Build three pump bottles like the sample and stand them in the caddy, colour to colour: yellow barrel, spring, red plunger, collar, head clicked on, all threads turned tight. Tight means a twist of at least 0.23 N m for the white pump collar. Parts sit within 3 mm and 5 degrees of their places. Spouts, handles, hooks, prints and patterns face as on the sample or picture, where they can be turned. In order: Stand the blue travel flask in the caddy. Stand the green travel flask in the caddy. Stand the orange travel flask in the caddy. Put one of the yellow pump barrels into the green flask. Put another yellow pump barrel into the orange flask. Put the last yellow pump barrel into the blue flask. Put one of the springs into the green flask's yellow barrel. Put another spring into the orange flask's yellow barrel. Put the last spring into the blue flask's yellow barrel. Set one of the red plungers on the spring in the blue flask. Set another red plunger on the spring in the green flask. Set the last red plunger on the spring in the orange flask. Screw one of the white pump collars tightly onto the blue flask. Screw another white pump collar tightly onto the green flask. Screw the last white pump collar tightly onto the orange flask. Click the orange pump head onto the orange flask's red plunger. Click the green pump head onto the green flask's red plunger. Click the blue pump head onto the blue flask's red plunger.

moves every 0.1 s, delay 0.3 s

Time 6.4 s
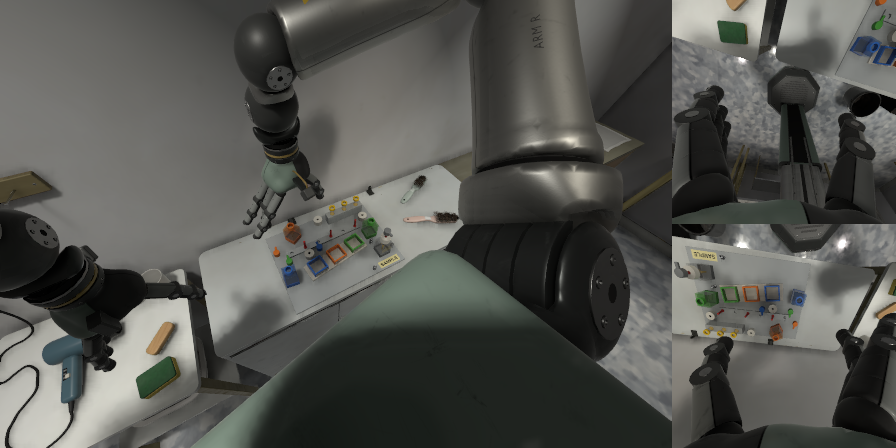C553 R474603339499600500422500437116t500432645i523602630m500566647r477602630e543507348 L424604278501600500578500563126t500576645i523426647m500426647r477426647e378511223 E461553

R486539497t500505499m500489499e472519506
R488540497t500506500m500489500e474522506
R491541497t500507500m500489500
R493541497t500508500m500488500
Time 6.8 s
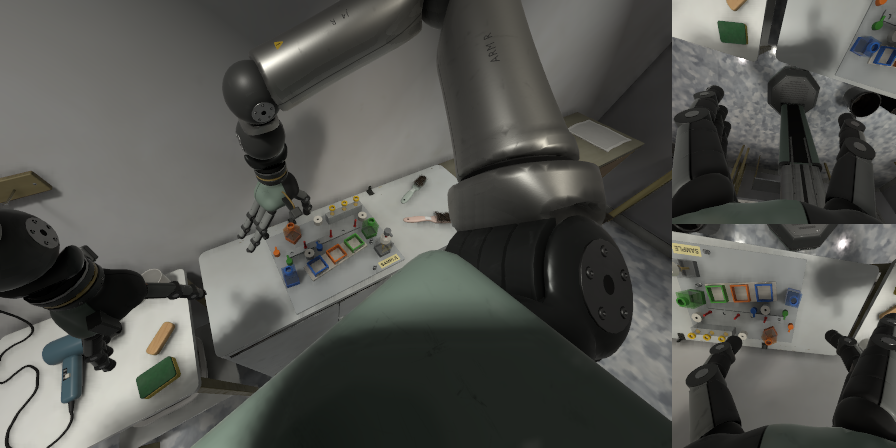C553 R467618338500600500422500437094t500441645i523601630m500553647r477601630e531514351 L424604278501600500578500563126t500576645i523426647m500426647r477426647e378511223 E461553

R494542498t500509500m500488500
R495541499t500509500m500488500
R495542498t500509500m500490500e486536505
R497540498t500509500m500495500e489536504
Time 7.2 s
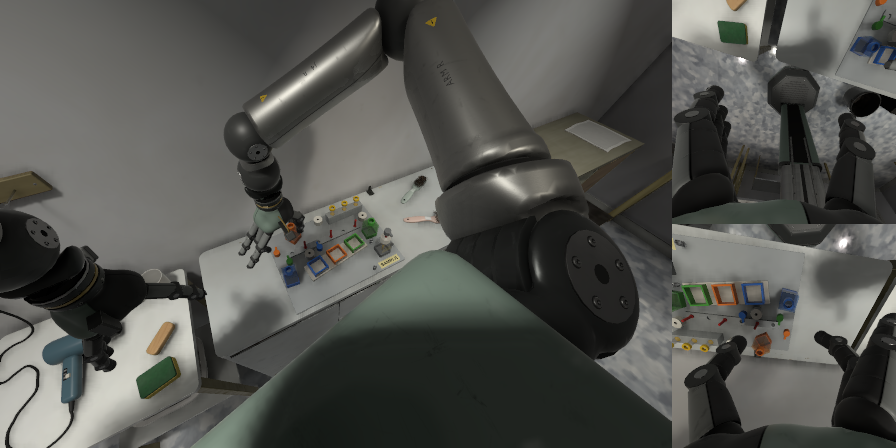C553 R463636337500600500422500437074t500448645i523601630m500540646r477601630e522525353 L424604278501600500578499563126t500576645i523426647m500426647r477426647e378511223 E461553

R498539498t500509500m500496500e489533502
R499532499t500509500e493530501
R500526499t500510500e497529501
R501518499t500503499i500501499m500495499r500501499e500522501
